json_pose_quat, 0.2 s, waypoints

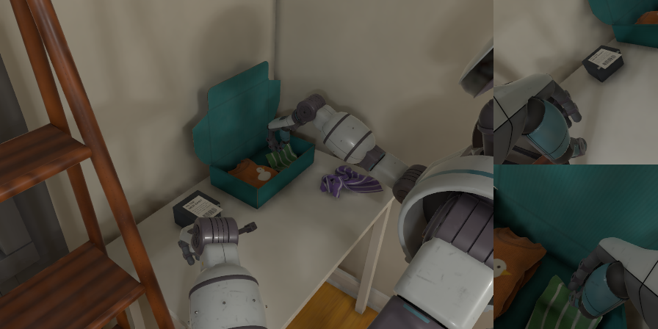R 851 -332 79, 5 0 -100, 100 3 5, 0, tips 22 53 150, 31 70 154, 6 68 153. L 605 311 144, 5 -2 -100, -98 19 -5, 29, tips 21 -33 153, 30 -83 154, 6 -83 154. Base. Camera 7 776 999, 55 -60 -58, -74 -67 -1
{"right": {"position": [0.851, -0.332, 0.079], "rotation": [0.017, 0.697, 0.717, 0.016], "gripper": 0.000, "thumb": [0.022, 0.053, 0.150], "index": [0.031, 0.070, 0.154], "middle": [0.006, 0.068, 0.153]}, "left": {"position": [0.605, 0.311, 0.144], "rotation": [0.012, -0.637, 0.770, -0.022], "gripper": 0.029, "thumb": [0.021, -0.033, 0.153], "index": [0.030, -0.083, 0.154], "middle": [0.006, -0.083, 0.154]}, "base": [0.000, 0.000, 0.000]}

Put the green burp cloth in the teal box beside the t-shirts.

{"right": {"position": [0.855, -0.332, 0.068], "rotation": [0.027, 0.696, 0.717, 0.024], "thumb": [0.024, 0.067, 0.144], "index": [0.030, 0.057, 0.149], "middle": [0.006, 0.065, 0.152]}, "left": {"thumb": [0.021, -0.034, 0.153], "index": [0.030, -0.082, 0.154], "middle": [0.006, -0.082, 0.154]}}
